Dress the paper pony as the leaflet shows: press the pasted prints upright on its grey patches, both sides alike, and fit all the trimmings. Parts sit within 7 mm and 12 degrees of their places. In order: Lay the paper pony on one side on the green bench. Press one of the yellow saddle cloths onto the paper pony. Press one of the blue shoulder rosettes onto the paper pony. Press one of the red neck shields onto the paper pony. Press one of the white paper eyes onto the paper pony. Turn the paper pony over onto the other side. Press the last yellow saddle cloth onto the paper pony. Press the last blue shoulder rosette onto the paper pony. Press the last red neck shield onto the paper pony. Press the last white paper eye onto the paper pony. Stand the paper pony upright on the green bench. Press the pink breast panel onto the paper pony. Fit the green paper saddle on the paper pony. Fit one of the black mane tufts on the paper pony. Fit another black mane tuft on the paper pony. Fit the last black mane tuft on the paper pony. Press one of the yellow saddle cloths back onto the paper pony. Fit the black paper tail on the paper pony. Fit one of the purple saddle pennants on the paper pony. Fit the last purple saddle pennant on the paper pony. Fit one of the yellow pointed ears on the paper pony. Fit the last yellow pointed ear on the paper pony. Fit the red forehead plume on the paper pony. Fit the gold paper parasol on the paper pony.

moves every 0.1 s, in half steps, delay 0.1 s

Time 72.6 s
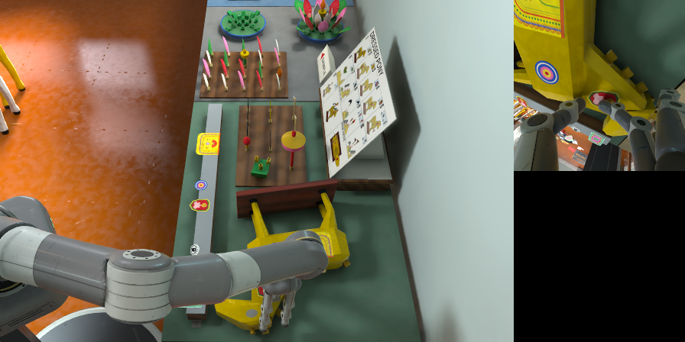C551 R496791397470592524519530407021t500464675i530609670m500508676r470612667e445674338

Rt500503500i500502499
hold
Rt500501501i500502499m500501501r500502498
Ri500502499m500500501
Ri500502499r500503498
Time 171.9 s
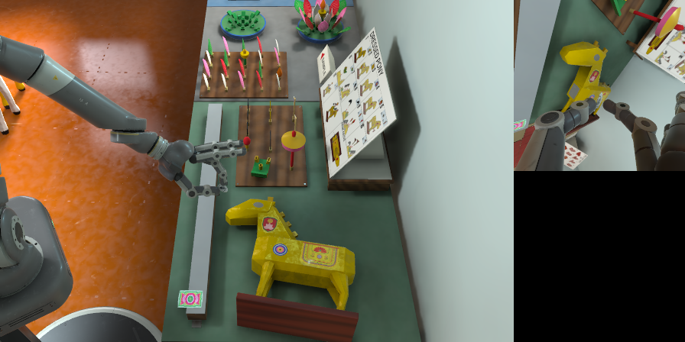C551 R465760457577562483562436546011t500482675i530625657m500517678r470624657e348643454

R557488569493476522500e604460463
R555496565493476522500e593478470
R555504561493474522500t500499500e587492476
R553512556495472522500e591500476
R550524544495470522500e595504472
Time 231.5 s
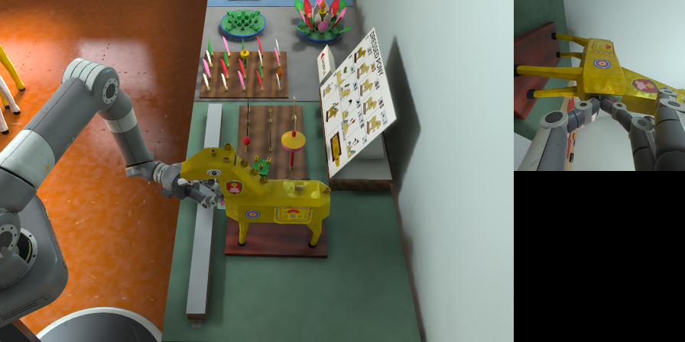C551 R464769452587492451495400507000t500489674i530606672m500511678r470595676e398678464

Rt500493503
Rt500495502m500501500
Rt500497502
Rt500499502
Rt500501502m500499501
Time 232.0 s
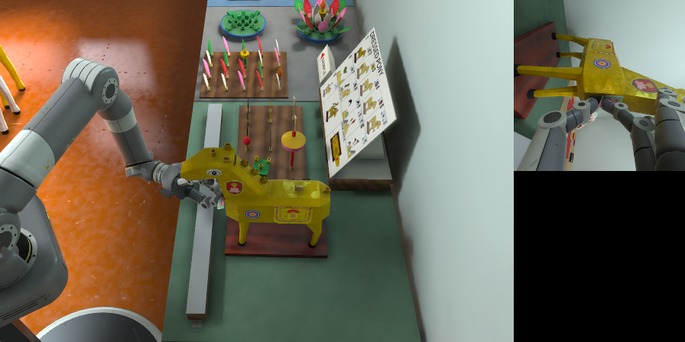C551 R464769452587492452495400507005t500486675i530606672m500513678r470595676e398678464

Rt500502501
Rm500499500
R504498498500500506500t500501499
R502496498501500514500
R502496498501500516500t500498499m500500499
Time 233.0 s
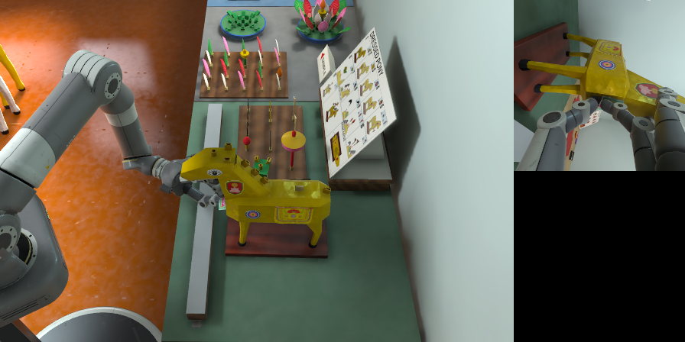C551 R464769452587504452508401507004t500484675i530606672m500512677r470595676e402670461

Rt500503501m500501501
hold
hold
Rt500499500
Rm500502501
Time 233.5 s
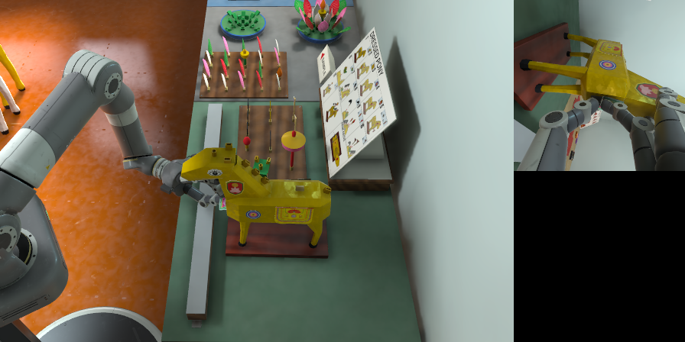C551 R465769452587504452509401507002t500487676i530606672m500512677r470595676e403670460

hold
Rt500499500
hold
hold
Rt500497499i500501500
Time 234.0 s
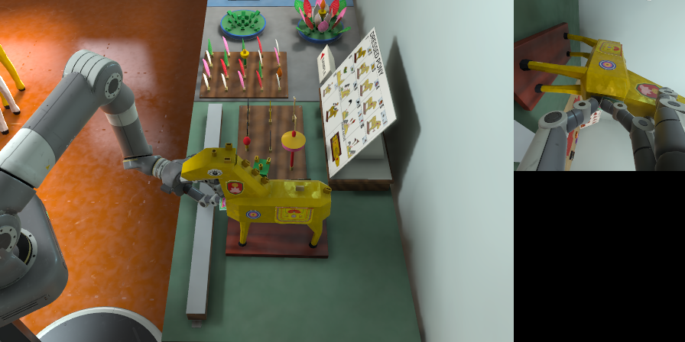C551 R465769452587504452508401507002t500486676i530606672m500512677r470595676e403670460

hold
Rt500497499m500503501
Rt500497499
Rt500497499
Rt500497499
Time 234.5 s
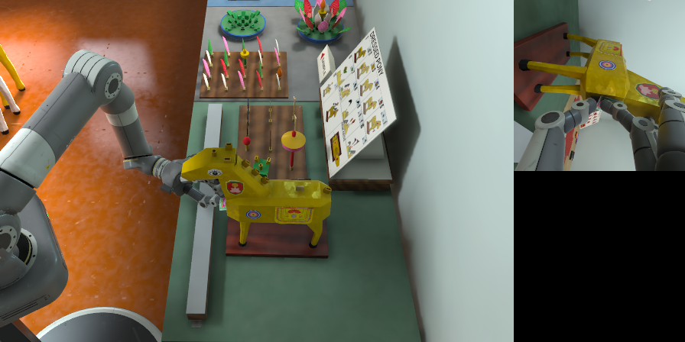C551 R465769452587504452508401507005t500483675i530606671m500511676r470595676e403670460

Rt500497499
hold
hold
hold
Rt500492502m500501501
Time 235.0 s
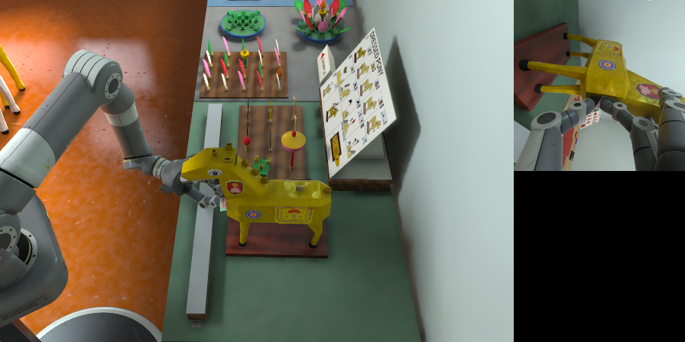C551 R465769452588504452508401507008t500479674i530606671m500511676r470595676e403670460

Rt500492502m500501501
Rt500492502
Rt500494501m500501501
Rt500494500
Rt500495500m500502501
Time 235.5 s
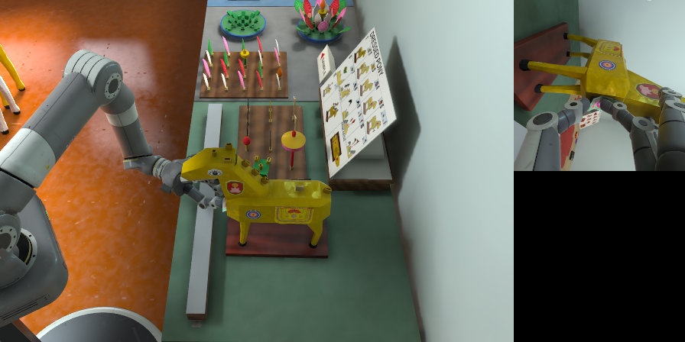C551 R465769452587504452508401507017t500471676i530606671m500511677r470595676e403670460

R500500500t500494500
Rt500494500m500503501
Rt500494500m500503502
Rm500503502
Rm500504502
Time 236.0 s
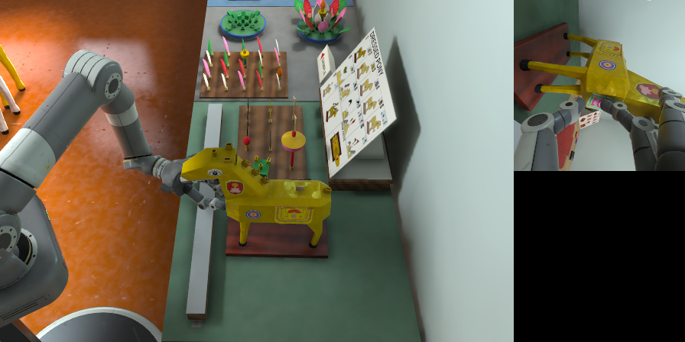C551 R465769452587504452508401507025t500463676i530606671m500512677r470595676e403670460

R502500498m500505502
R504500498t500499500
R504502496m500505502
R502510496
R500518498
R500522498
R504522498500500502500
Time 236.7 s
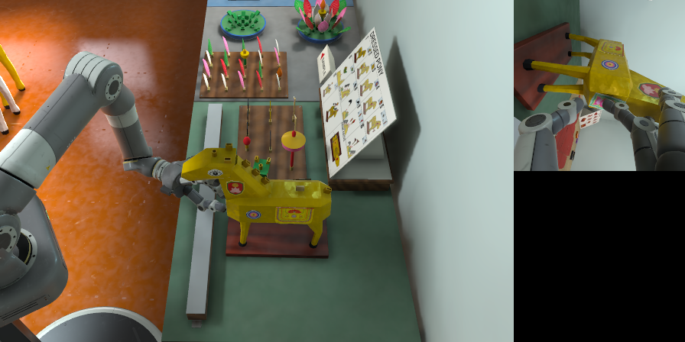C551 R464771451587504452508401507032t500460676i530606671m500516679r470595676e402672461

R506516498
R510512500
hold
hold
hold
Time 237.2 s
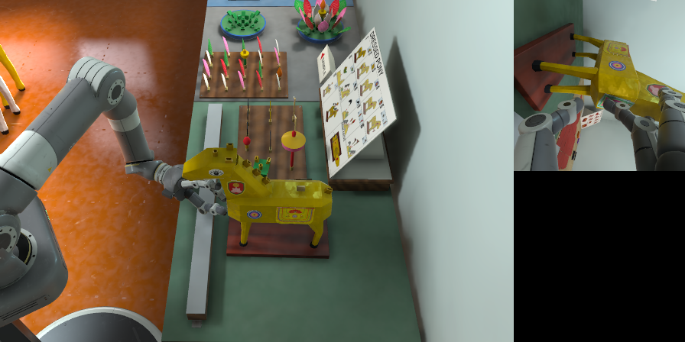C551 R465774452587504451509401507033t500460676i530606671m500517679r470595676e403676461

hold
hold
R484504503
R461508510
R441512523
R432514535
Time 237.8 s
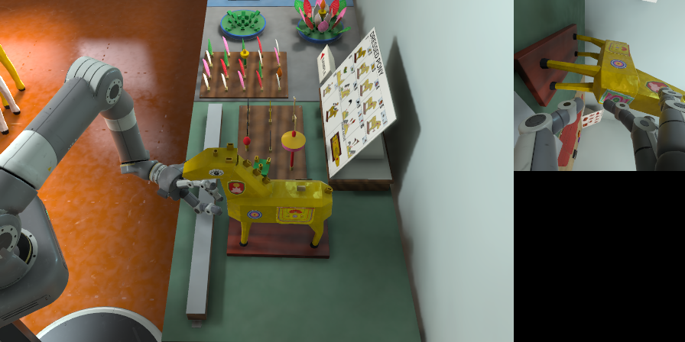C551 R460776453587504452509401507033t500460676i530606671m500517679r470595676e401676462

R434516543t500499500
R440516545
R446514540e463524516
R454512532e473520511
R467510525
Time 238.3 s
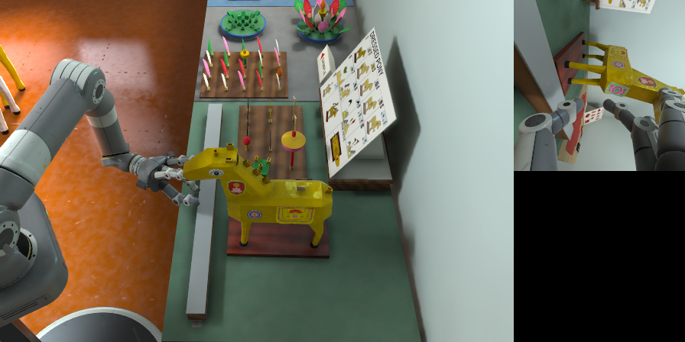C551 R443780464587505452509401507034t500460676i530606671m500517679r470595676e389682468

R479506517
R488502509
hold
hold
hold
hold
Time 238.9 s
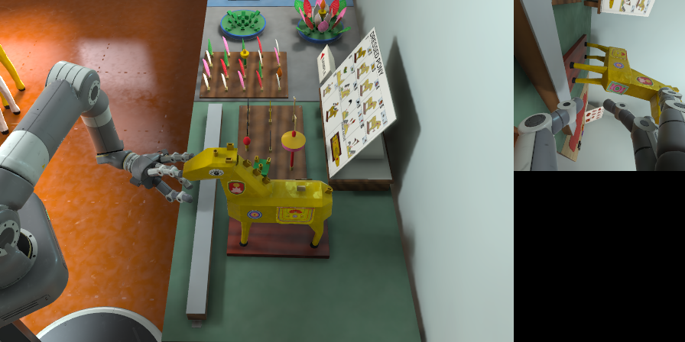C551 R439781468587505452509401507034t500460676i530606671m500517679r470595676e385684469

R504494494490498502500t500508500i500515489m500513499r500523486
R509490488480494505500t500499500m500522499
R513484485474490507500t500490500m500528499r500520488
R513480483468490509500t500486500i500508493m500523500r500512491
R513478485466490508500r500508493
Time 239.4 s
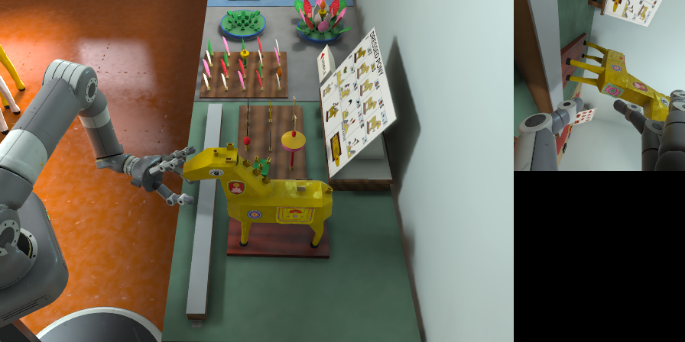C551 R441778465590500456512404524060t500457676i530620661m500540679r470619662e384683470

R515476485466490508500
R515476485466490508500t500497500
R515474487466490508500r500505496
R515474487466492508500
R517476487466492508500
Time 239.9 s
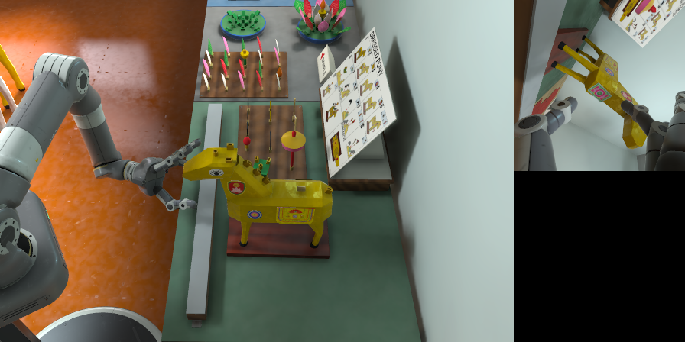C551 R445771461594495466516418556077t500449676i530624657m500549679r470620661e380678470

R517476487466490508500r500504496
R517476487466490508500e500476496
R517476487466490508500e498476496
R519478485466492508500r500504496e496478496
R517482483466490508500
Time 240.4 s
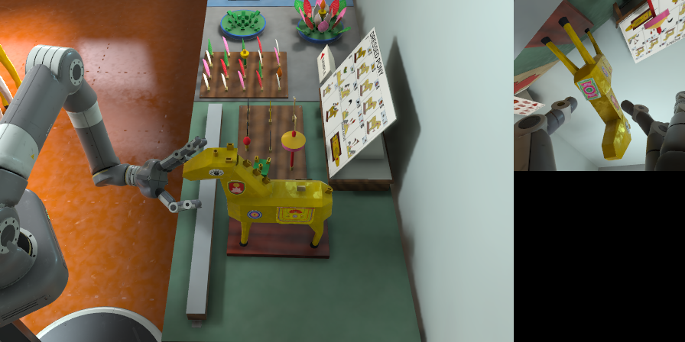C551 R450765458597493477516443581077t500449676i530624657m500549679r470622660e379671469

R517482483466490508500
R517486481466490508500
R517488479468492509500
R517492477468492509500
R517494475466490508500
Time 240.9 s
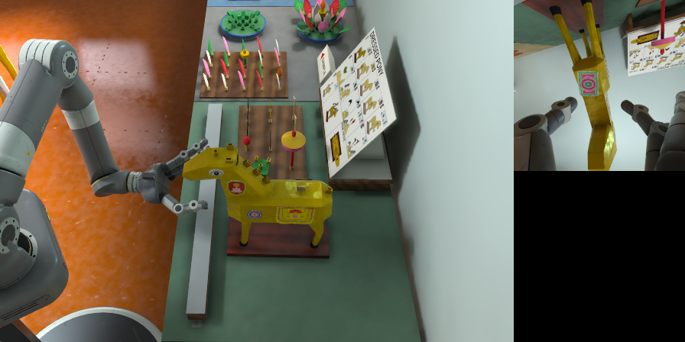C551 R455761453599495487511474596077t500449676i530624657m500549679r470622659e378666468

R517498475470492509500
R515500477476494507500
R511500482482494505500
R507500488486496503500
R502500494
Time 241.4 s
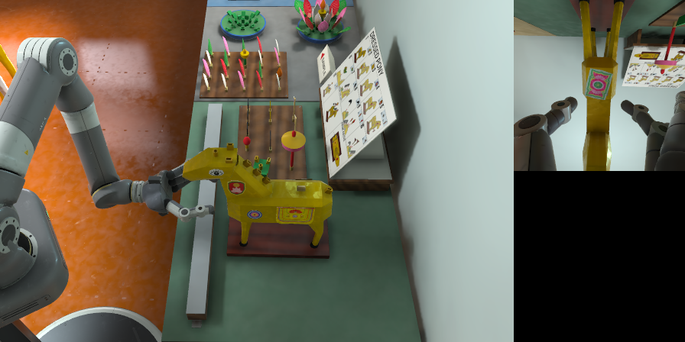C551 R459761447600499495505499600077t500449676i530624657m500549679r470622659e378665467

R500502498498500502500
hold
hold
R514500499t500502500m500497500r500503497
R530500497t500503500i500499501m500495499r500502498
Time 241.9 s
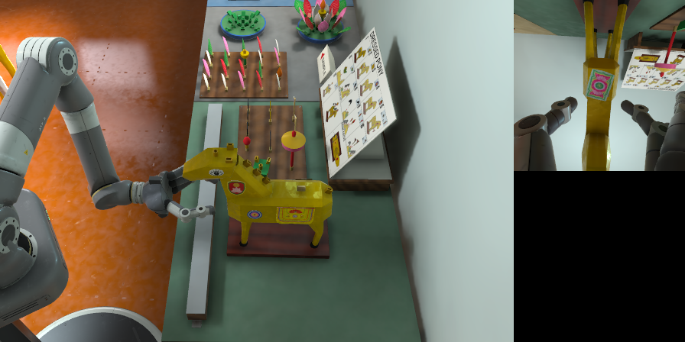C551 R459761447600500496504501600077t500449676i530624657m500549679r470622659e378664467

R536500498t500502500i500501500m500497500r500503497
R534498498t500503499i500499501m500496499r500503497
R528498499t500501500i500500499m500501500r500505496
R522500499
R514500499i500503497
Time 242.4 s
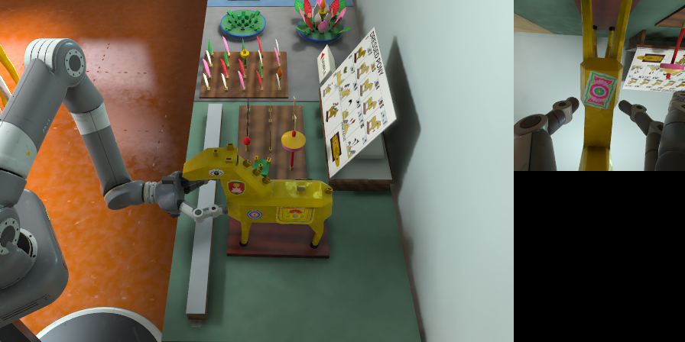C551 R468761447600500495505501600070t500452676i530622660m500545678r470623659e382665466

Ri500503497r500501499
Ri500503497
Ri500503497
Rt500504500i500505496m500496500
Rt500512500m500488500
Rt500512500m500488500
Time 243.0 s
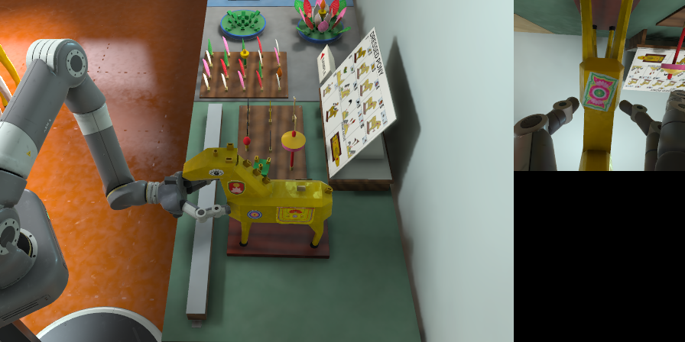C551 R469761447600500495505501600068t500453676i530620661m500545678r470625657e383665466

Rt500503499i500503497m500497499r500499501
Rt500504499i500499501m500494499r500495504
Rt500505499i500494505m500492498r500493506
Rt500507499i500491507m500490498r500493506
Ri500491507r500492506
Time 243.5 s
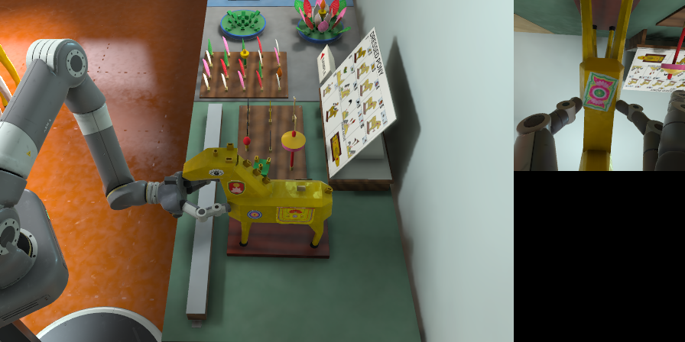C551 R469761446600500495505501600057t500458676i530619662m500539678r470620661e383665466

Rt500507499i500492506r500492506
Ri500493505r500492506
Ri500496503m500491499r500492505
Rr500492505
Rr500493504
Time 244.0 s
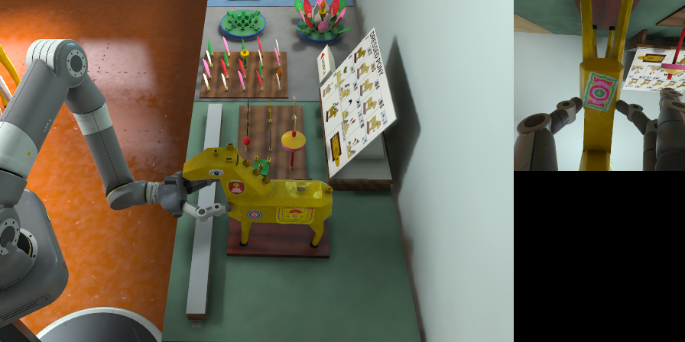C551 R469761446600500495505501600057t500458676i530608670m500539678r470608670e383665466

Rr500493504
Rr500494503
Rr500495502
Rr500496502
Rr500496502
hold
